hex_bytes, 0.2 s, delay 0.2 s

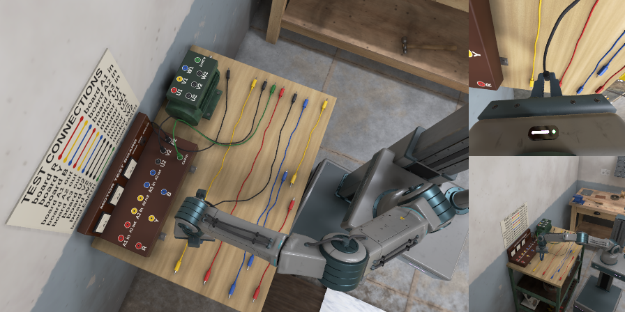R -89 1085 51, -2 98 -22, 100 1 -7, 11. Base. Camera 1171, 2 96 27, 100 -2 0

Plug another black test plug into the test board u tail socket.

A5070279A817A7E6A3F1F800800800
